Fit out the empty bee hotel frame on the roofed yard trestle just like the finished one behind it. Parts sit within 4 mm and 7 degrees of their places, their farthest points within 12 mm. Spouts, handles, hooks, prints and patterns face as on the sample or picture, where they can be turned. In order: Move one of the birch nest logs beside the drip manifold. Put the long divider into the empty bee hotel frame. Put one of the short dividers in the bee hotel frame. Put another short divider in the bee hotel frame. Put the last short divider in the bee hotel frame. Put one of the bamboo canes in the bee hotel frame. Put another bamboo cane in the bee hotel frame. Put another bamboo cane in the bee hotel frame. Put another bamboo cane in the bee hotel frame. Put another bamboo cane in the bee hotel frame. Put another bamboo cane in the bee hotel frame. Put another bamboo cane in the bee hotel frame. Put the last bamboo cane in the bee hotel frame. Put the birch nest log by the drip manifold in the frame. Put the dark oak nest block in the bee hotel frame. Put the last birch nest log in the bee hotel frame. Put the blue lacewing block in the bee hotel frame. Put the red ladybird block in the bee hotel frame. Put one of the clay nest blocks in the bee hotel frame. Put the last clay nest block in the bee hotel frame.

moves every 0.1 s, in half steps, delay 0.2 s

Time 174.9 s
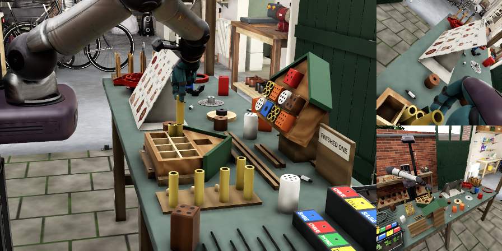C518 R496591604500600500476500597016t515530624i524561625m506562625r490542556l478542551e475508501

R497540503
R494546508e520528510
R496550508
R501548502
R506546498
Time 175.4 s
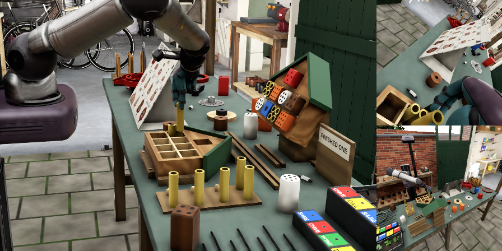C518 R496598604500600502476498597016t515530624i524561625m506562625r490542556l478542551e478513501

R505544496
R503540497
R499536498
R497530499
R496520499
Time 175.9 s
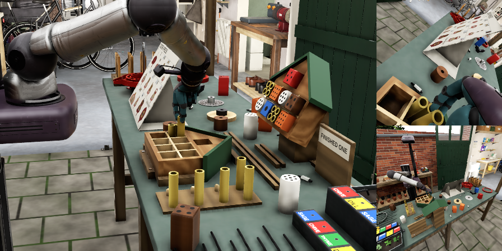C518 R497609605500600502476498597016t515530624i524561625m506562625r490542556l478542551e482519502

hold
hold
hold
hold
hold
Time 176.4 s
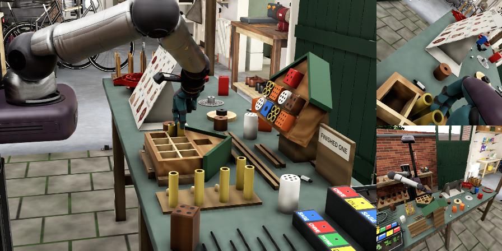C518 R496613605500600503476498597016t515530624i524561625m506562625r490542556l478542551e483521503

R499500498
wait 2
R499498498
Rt501507498i499497499m500496498
R499496498t500501500i500499500m500499500
R497492499t500498500i500502500m500502500
R497482499t500497500i500504500m500504500
R497474499t500493500i500509500m500509500r500499501l500499501
R501468496t500485500i500516500m500516500r500497503
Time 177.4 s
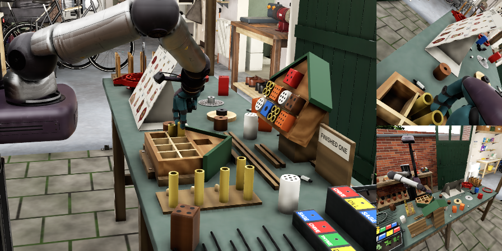C518 R497613604500600502476498597020t515528625i525562626m507563626r490542556l478542551e483521503

R507470485500502500500t500489500m500513500r500498506l501498505
R525472457i499508500l501499504
R544476427500504500500m500502500
R563480397498504501500r500500502l500499504
R574486379498506501500r500500502l500499504e461524420
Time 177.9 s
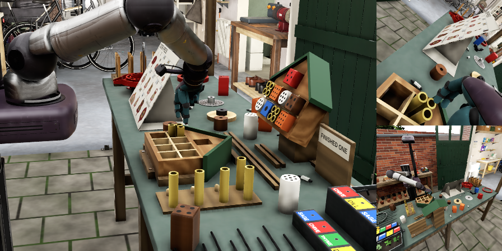C518 R499606600500600502477498597048t515515625i524578626m507579626r490540562l478540555e480518500

R579486370r500500502l501499503e463532426
R580488366498506501500r500500502
R582486365r500500502
R583488367498506501500
R581488370
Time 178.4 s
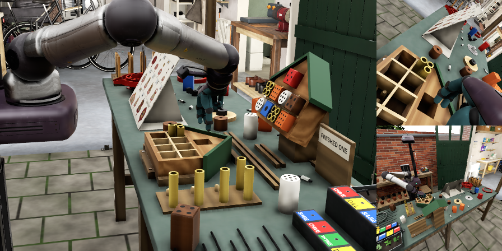C518 R516603573500600502481498598049t515515625i524579626m507579626r490540565l479539559e472523484

R577492375498506501500e487526475
R567498389e494526483
R554506411497504499500e501524491
R533514442e503518497
R517518469497502499500e504516499
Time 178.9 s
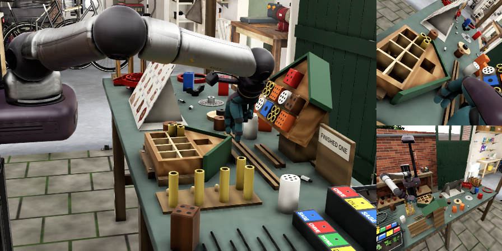C518 R533602546500600501485499599049t515515625i524579626m507579626r490540566l479539559e468528476

hold
R501504497
hold
hold
hold
hold
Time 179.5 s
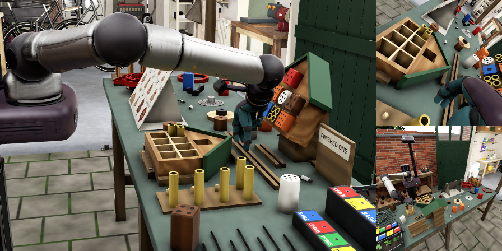C518 R537604540500600500486500599049t515515625i524579626m507579626r490540566l479539559e468531475

hold
R497498503
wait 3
R496510501t500504500i500496500m500496500
R497524503t500505500i500494500m500494500
R497544503t500505500
R497554503t500505500i500494500m500494500
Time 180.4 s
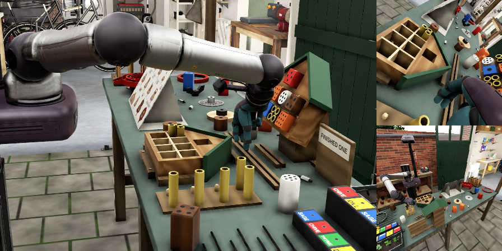C518 R537605540500600500486500599048t515515625i524578626m507578626r490540566l479539559e468531476

R496554501t500504500i500494500m500494500
R496542501t500504500i500494500m500494500
R498524501500500500500t500505500i500494500m500494500
Rt500505500i500494500m500494500
Rt500505500i500494500m500494500
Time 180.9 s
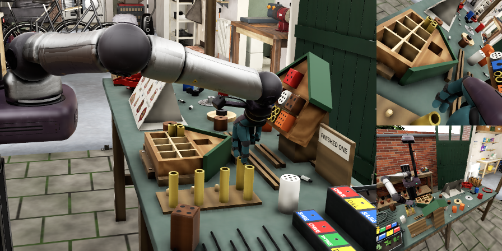C518 R537615541500600500486500599031t515523625i524568626m507568626r490540566l479539559e470536476

Rt500505500i500494500m500494500
Rt500505500i500494500m500494500
Rt500503499i500498499m500498499
Rt500508498i499497499m500497498r500500499l500501499
R498496501t501512496i499496498m499496497r500500497l500500498
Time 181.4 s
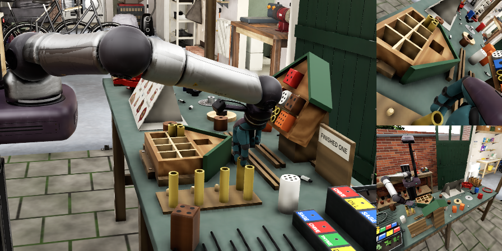C518 R537616541500600500486500599018t515527625i524560626m507561626r490540566l479539559e470537476

R498486501t501513496i499494498m499495497l501500497
R498468501t501513497i499493498m499493498r500500497l501500497
R498438501m500493498r500500497
R495412504r500500497l500500498e489460500
R483394519500498500500r500500497l500500498
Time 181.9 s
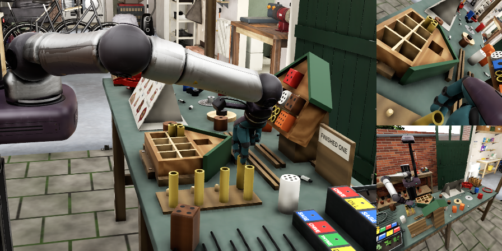C518 R537615541500600500486500599016t516529624i524560626m506561625r490540563l479539556e470536476

R465394540500496500500
R440420576r500501497l500501498
R417452608500496500500
R403476627500494500500
R397484634500494500500r500501499l500501499e506460530
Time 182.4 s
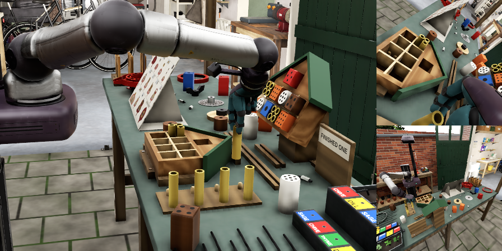C518 R532594547500600500484500599016t516529625i524559626m506560626r490540559l479539553e466524476

R395484635500494500500
R394486633
R396486632500496500500r499501499l500501499
R399488629503494501500
R408492617
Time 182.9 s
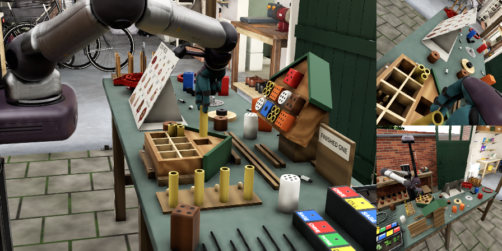C518 R510590576500600499480501598016t516529625i524559626m506560626r490541557l478541552e467513483

R420500598503496501500
R444510569500498500500
R465516540500498500500
R483514517
hold
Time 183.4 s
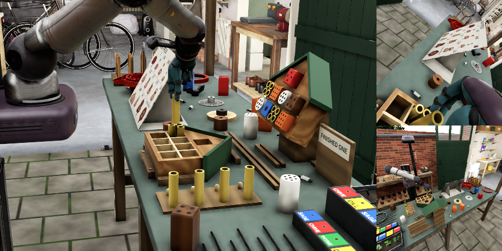C518 R491590600500600500477500597016t516529625i524559626m506560626r490542556l478542551e471505498

hold
hold
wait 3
R501500497
hold
hold
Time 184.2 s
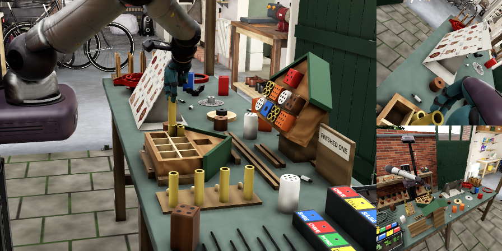C518 R489591602500600500477500597016t516529625i524559626m506560626r490542556l478542551e473505500

hold
hold
R496510499502500499500e506512494
R494520502504500499500
R498532505
R503538509
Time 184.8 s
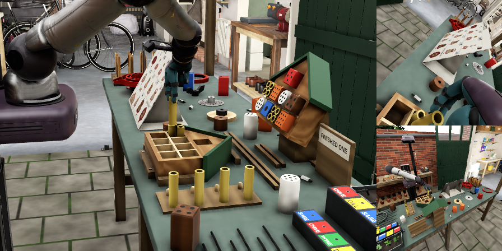C518 R490592602500600500477500597016t516529625i524559626m506560626r490542556l478542551e473505500

R506544511
R505546507
R498548501
R494546494
R494544494
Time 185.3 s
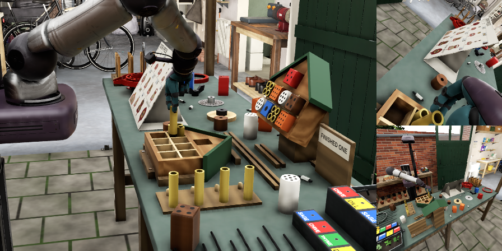C518 R491601604500600501477499597016t516529625i524559626m506560626r490542556l478542551e477511501

R496540495
R497536499499500498500
R498530501
R498520501
hold
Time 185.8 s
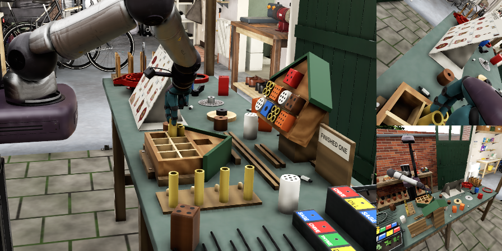C518 R490611603500600501477499597016t516529625i524559626m506560626r490542556l478542551e480515503

hold
hold
R499498498t500506499i499497499m500497499
R499494498t501500500i500499500m500499500
R499486498t500498500i500502500m500502500
R497476499t500496500i500505500m500504500
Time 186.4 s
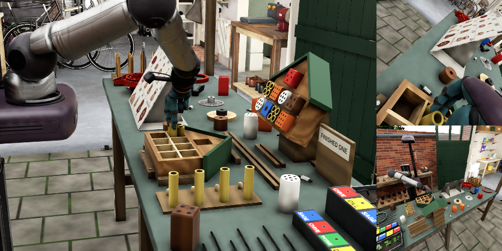C518 R490613604501600501477499597016t515528625i524559626m506560626r490542556l478542551e481516504

R497470497t500491499i501513499m500512499r500499502l500499501
R498468488500502500500t500486499i500519499m500518499r501497503l501497503
R499472460500506500500t500491500i500514500m500514500r500499506l500499504
R502476427500510500500i499507500m500507500r500500504l500499503
R501480389500514500500m500501500r500500503l500500502
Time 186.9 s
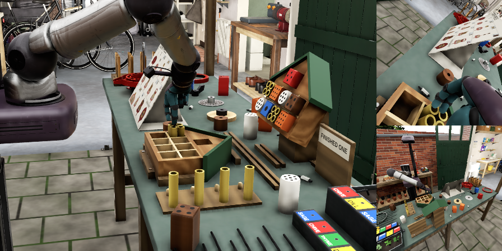C518 R490609603501600501477499597038t516519624i525572625m506572625r490540558l478540552e479513502

R503486363500518500500r500500502l500500503e415494386
R502488349500518500500t500501500r500500502
R502490344499518503500r500500502l500500503
R504488344499520503500r500500502l501500502
R502490344499520503500r500500502
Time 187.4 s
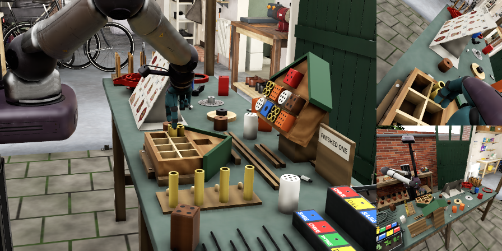C518 R491605580501600501488499599049t515515625i524579625m506579625r490540563l478540557e464510482

R502490344498520501500r500500502l501500501
R502490344498518501500
R503490346498518501500e383516446
R504492350498518501500
R502498366498518501500
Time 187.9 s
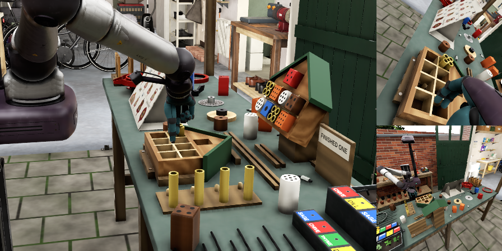C518 R492602545500600501503499600049t515515625i524579625m506579625r490540566l479540559e437512463

R501504387498516501500
R499514426498512501500
R500518458498508501500
R500514483
R500506494
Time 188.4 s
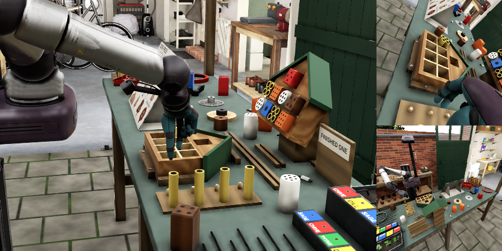C518 R493602517500600500515500599049t515515625i524579625m506579625r490540566l479539560e419516456

hold
hold
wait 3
R499500504
hold
hold
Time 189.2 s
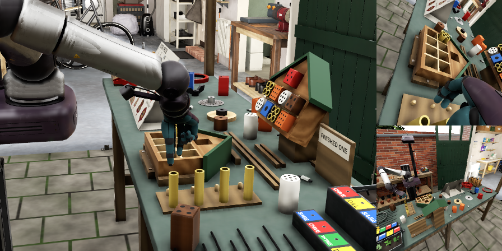C518 R493604514500600500517500599049t515515625i524579625m506579625r490540566l479539560e418516455

hold
R499510503t500505500i500495500m500495500
R499524503
R499544503t499505500i500495500m500495500
R499556503t499505500i500495500m500495500
R499554503t500505500i500495500m500495500
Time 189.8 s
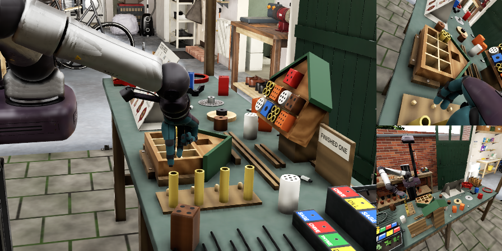C518 R493606515500600500517500599042t516518625i524575625m506575625r490540566l479539560e419517455

R499542503t500505500i500495500m500495500
R498524501t500505500i500495500m500495500
R498510501t500506500i500495500m500495500
Rt500506500i500495500m500495500
Rt500506500i500495500m500495500
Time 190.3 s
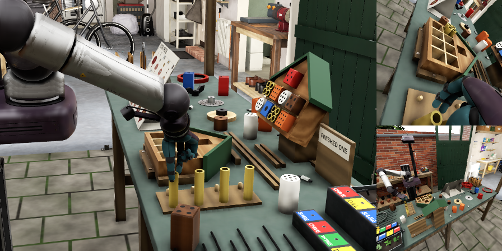C518 R493616515500600500517500599028t515525625i524568625m506568625r490540566l479539560e422522454

Rt500506500i500495500m500495500
Rt500503499i500499500m500499500
Rt500507498i499498499m500498499r500500499
R499498503t501512496i499497498m500496497r500500497l500500498
R499488503t501514496i499494498m500494497
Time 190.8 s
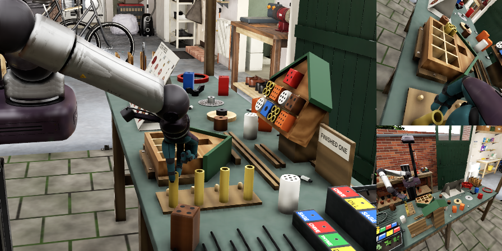C518 R493616515500600500517500599018t515530626i524563626m506563626r490540566l479539560e423522454

R498474501t501512496r500500497l501500497
R498448501500498500500r500500497e480480503
R499424503500496500500r500500497l501501498
R498404511500492500500r500500497l500500498
R497398527500490500500
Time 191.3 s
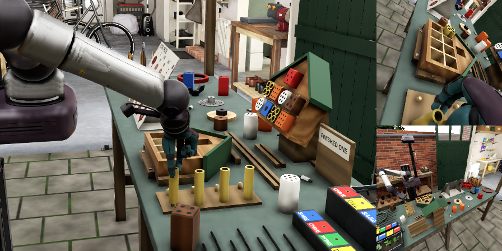C518 R493613515500600500517500599017t515532624i524563625m507563625r490540562l479540557e421520454

R493416564500486500500r500501497l500500498
R490440603500482500500
R488464634500478500500
R487478649501476502500r500501498l500501498
R485484651503476501500e597484540
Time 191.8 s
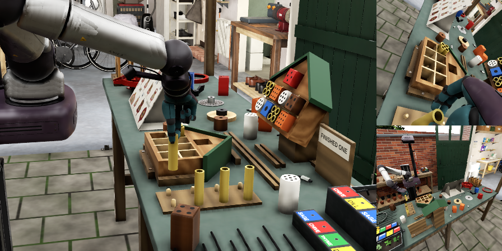C518 R492594524500600500508500600017t515532624i524563625m507563625r490540558l479540554e421511459

R485484651502476499500e601488547
R485484650502478499500r499501499l500501499
R485488643500478500500
R486494628500480500500
R488502606502482499500
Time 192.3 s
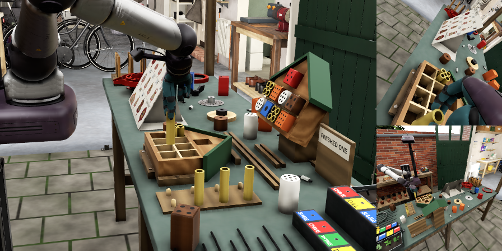C518 R489589557500600500490500599017t515532624i524563625m507563625r490541556l478541552e442506469

R489510572502486499500
R493516541502492499500
R495514517
hold
hold
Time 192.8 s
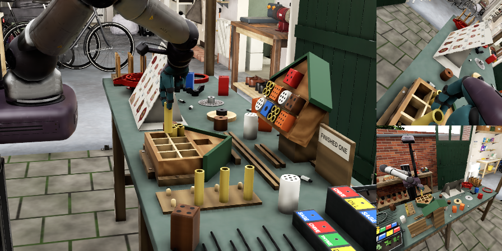C518 R487590579499600500477500597017t515532624i524563625m507563625r490542556l478542551e458505481

hold
hold
hold
R499498496
hold
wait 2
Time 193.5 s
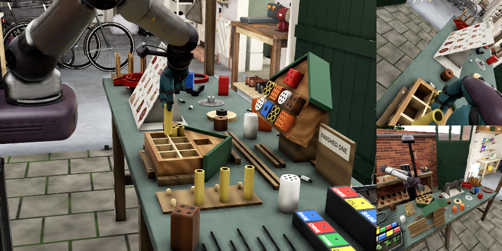C518 R487591579500600500477500597017t515532624i524563625m507563625r490542556l478542551e459505481

hold
R499508498504500501500
R499518496507500502500
R499532496507500502500
R497542497
R497548499
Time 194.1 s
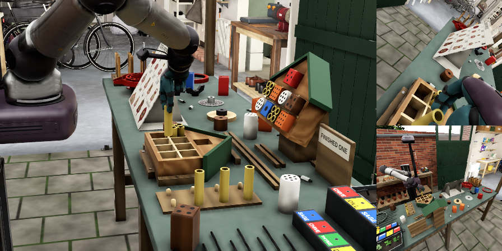C518 R487593579499600503477497597017t515532624i524563625m507563625r490542556l478542551e459507480

R498548501
R501548504
R503546508
R503544508
R502540506
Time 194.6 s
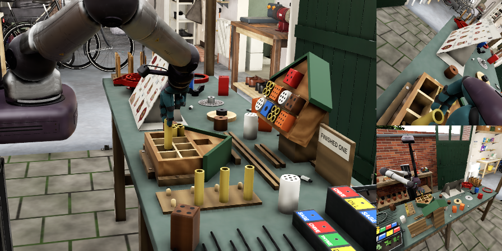C518 R488604579498600504477496597017t515532624i524563625m507563625r490542556l478542551e464513480

R499540503
R497540499
R495536498
R497532499
R497520499
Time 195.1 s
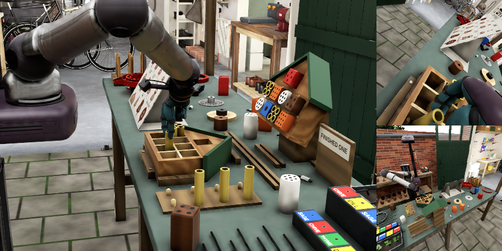C518 R488614580499600504477496597017t515532624i524563625m507563625r490542556l478542551e468518482

hold
hold
Rt501510497i499494498m499493497r500501500
hold
Rt501508498i499495499m500495498
R498498501t500503500i500499500m500499500
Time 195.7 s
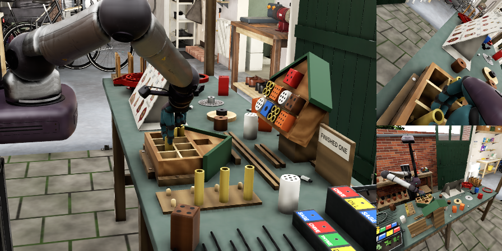C518 R488617580499600504477496597016t515532624i524563625m506563625r490542556l478542551e470520482

R498494501t500499500i500502500m501502500r500499500
R498486501t500498500i500504500m500504500
R497478499t500496499i500505500m500505500
R499468498t500485499i500515500m500515500r500500503l501498502e487488492
R499464492500502500500t500486500i500512500m500512500r500499504l500499503e481486488
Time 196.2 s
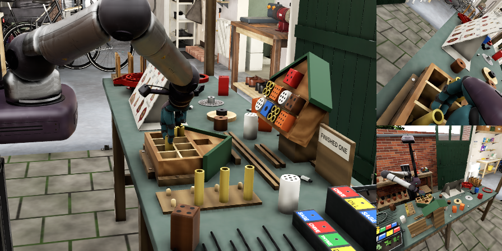C518 R488616580499600504477496597022t515529624i524565625m506566625r490542556l478542551e469520482

R508456469500506500500t500490500r500499508l501498506e465484472
R518452436498510501500r500499506l500500504
R534458397497516499500l500500502
R544470366497518499500r500500502l500500502
R549480349497520499500r500500502
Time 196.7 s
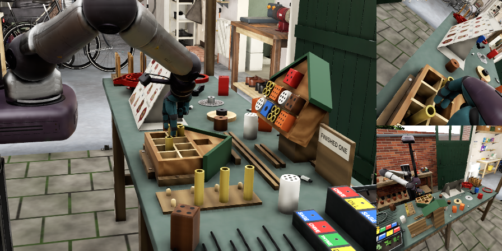C518 R490607573499600503481497598048t515515624i524578625m506579625r490540564l478540557e463516478

R551484344498520501500
R551486344498522501500l500500501e421514449
R551486349496522501500e430514459
R545492361496520499500
R537500383496516499500l501499501
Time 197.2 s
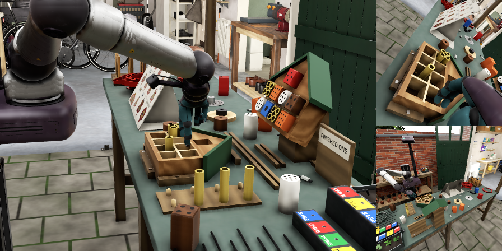C518 R502602540500600502497498600049t515515624i524578625m506579625r490540566l478540559e444516463

R525512419497512499500
R515518452498510501500
R505514479
hold
hold
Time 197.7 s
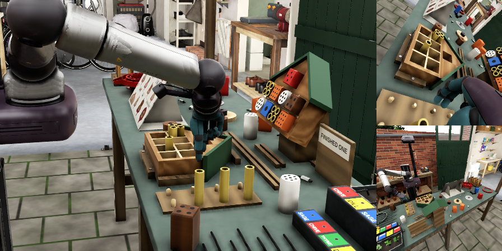C518 R509604519500600501508499600049t515515624i524578625m506579625r490540566l479539560e435520458

hold
hold
hold
R497500503
R498498505
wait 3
